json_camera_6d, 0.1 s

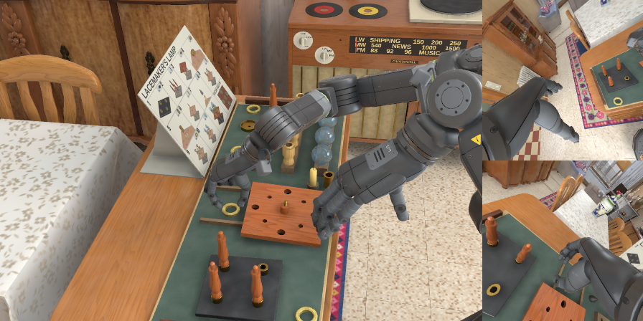R -26 93 1259, 4 79 61, -99 -3 11, 33, tips 15 23 124, 24 71 125, 7 71 125, -10 40 66, -22 39 59. L 172 80 797, 6 79 61, 100 -7 0, 96, tips 15 12 123, 21 -106 124, 4 -106 125, -13 -107 122, -28 -104 102. Base. Camera 994, -6 -79 -61
{"right": {"position": [-0.026, 0.093, 1.259], "rotation": [-0.104, 0.614, -0.783, -0.994, -0.032, 0.107], "gripper": 0.033, "thumb": [0.015, 0.023, 0.124], "index": [0.024, 0.071, 0.125], "middle": [0.007, 0.071, 0.125], "ring": [-0.010, 0.040, 0.066], "little": [-0.022, 0.039, 0.059]}, "left": {"position": [0.172, 0.080, 0.797], "rotation": [-0.044, -0.612, 0.790, 0.997, -0.073, -0.001], "gripper": 0.096, "thumb": [0.015, 0.012, 0.123], "index": [0.021, -0.106, 0.124], "middle": [0.004, -0.106, 0.125], "ring": [-0.013, -0.107, 0.122], "little": [-0.028, -0.104, 0.102]}, "base": [0.000, 0.000, 0.000]}

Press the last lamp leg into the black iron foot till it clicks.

{"right": {"position": [-0.013, 0.055, 1.301], "rotation": [-0.118, 0.616, -0.779, -0.992, -0.031, 0.126], "gripper": 0.033, "thumb": [0.015, 0.023, 0.124], "index": [0.024, 0.071, 0.125], "middle": [0.007, 0.071, 0.125], "ring": [-0.010, 0.040, 0.066], "little": [-0.021, 0.040, 0.058]}, "left": {"position": [0.172, 0.081, 0.797], "rotation": [-0.044, -0.611, 0.790, 0.997, -0.073, 0.000], "gripper": 0.096, "thumb": [0.015, 0.012, 0.123], "index": [0.021, -0.106, 0.124], "middle": [0.004, -0.106, 0.125], "ring": [-0.013, -0.107, 0.122], "little": [-0.028, -0.104, 0.102]}, "base": [0.000, 0.000, 0.000]}
